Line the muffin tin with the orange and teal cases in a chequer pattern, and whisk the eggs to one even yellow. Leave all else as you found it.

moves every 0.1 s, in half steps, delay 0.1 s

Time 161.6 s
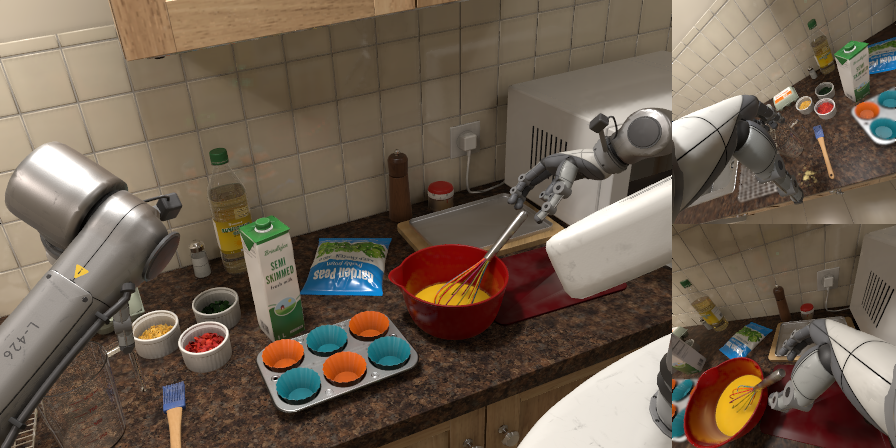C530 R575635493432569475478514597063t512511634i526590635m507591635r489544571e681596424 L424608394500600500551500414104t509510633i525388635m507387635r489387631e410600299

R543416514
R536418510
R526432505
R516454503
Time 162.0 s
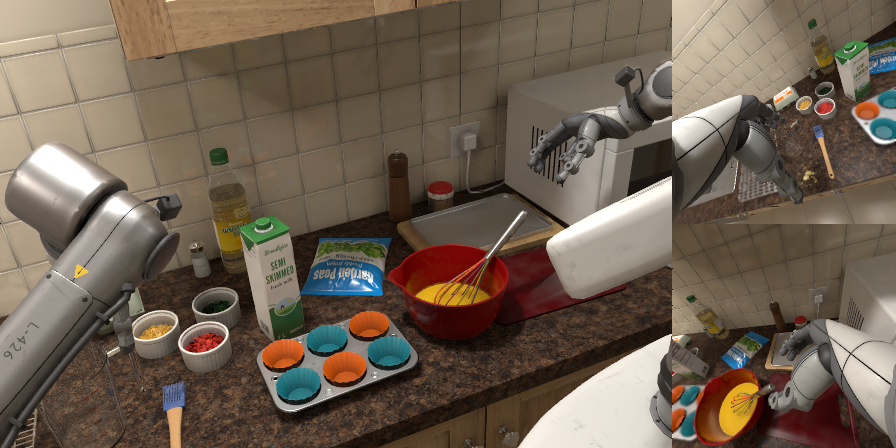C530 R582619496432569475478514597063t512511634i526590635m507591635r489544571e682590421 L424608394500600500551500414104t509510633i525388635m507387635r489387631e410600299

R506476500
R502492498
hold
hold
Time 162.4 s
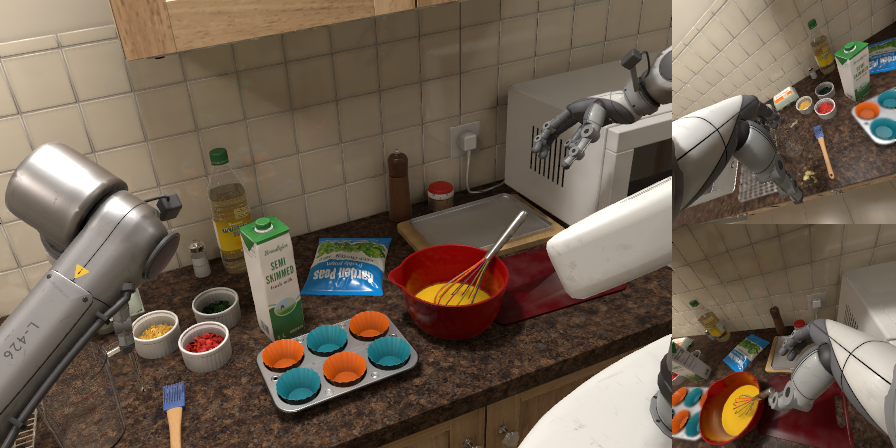C530 R583616496432569474478514597063t512511634i526590635m507591635r489544571e682589421 L424608394500600500551500414104t509510633i525388635m507387635r489387631e410600299

hold
hold
hold
hold
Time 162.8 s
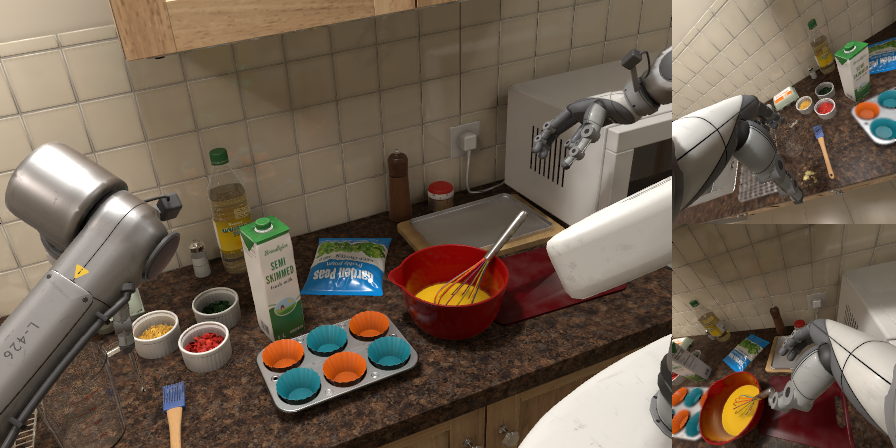C530 R583616496432569475478514597063t512511634i526590635m507591635r489544571e682589421 L424608394500600500551500414104t509510633i525388635m507387635r489387631e410600299

hold
hold
hold
hold
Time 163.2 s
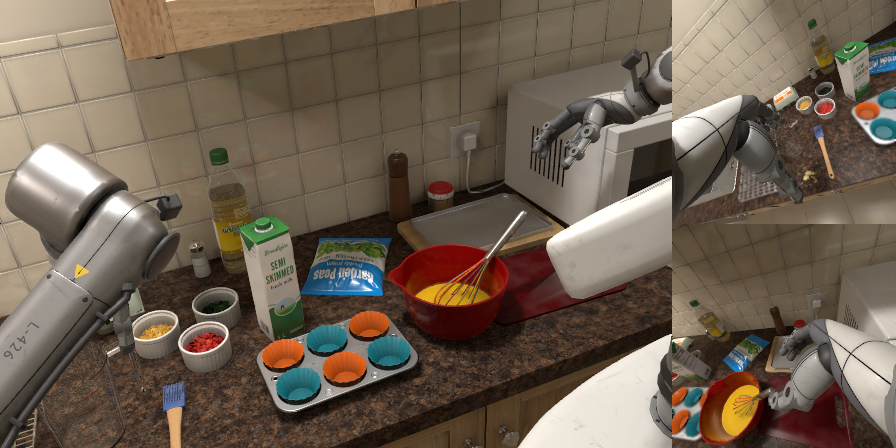C530 R583616496432569474478514597063t512511634i526590635m507591635r489544571e682589421 L424608394500600500551500414104t509510633i525388635m507387635r489387631e410600299

hold
hold
hold
hold
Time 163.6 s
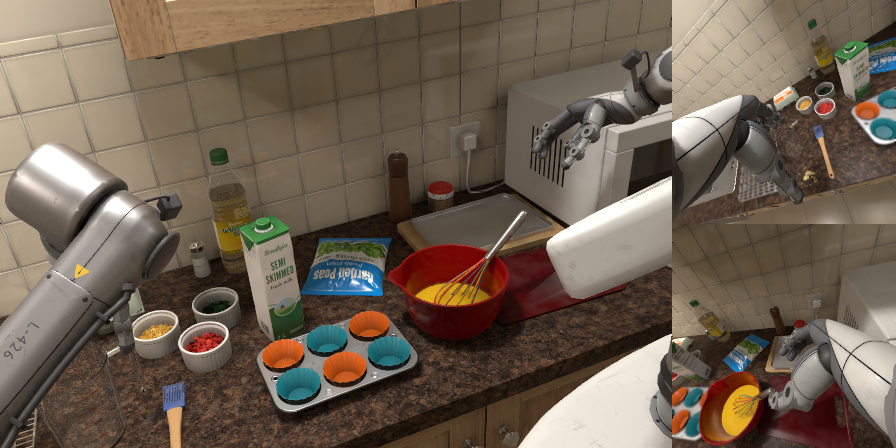C530 R583616496432569474478514597063t512511634i526590635m507591635r489544571e682589421 L424608394500600500551500414104t509510633i525388635m507387635r489387631e410600299

hold
hold
hold
hold
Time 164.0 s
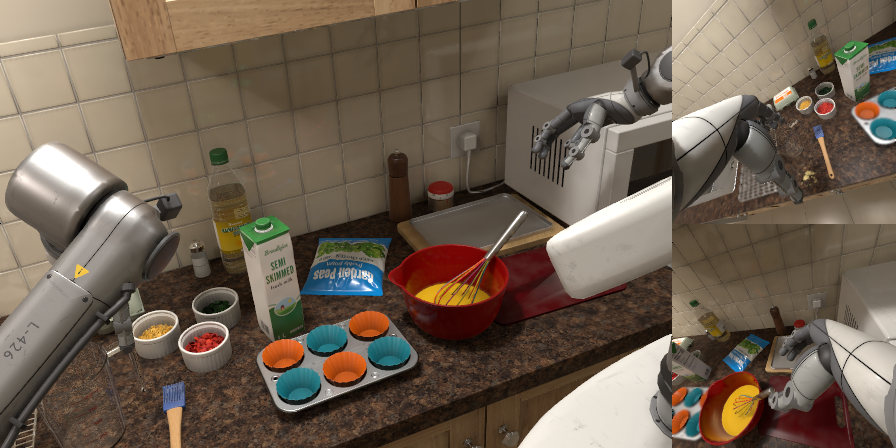C530 R583616496432569474478514597063t512511634i526590635m507591635r489544571e682589421 L424608394500600500551500414104t509510633i525388635m507387635r489387631e410600299

hold
hold
hold
hold
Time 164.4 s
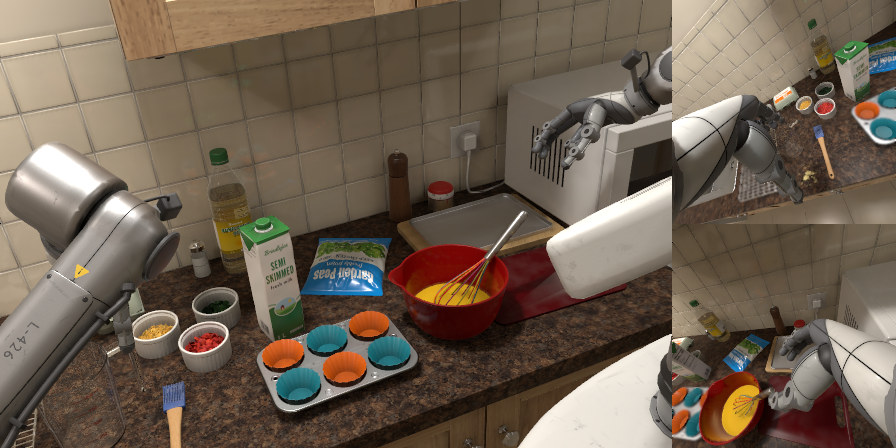C530 R583616496432569474478514597063t512511634i526590635m507591635r489544571e682589421 L424608394500600500551500414104t509510633i525388635m507387635r489387631e410600299

done
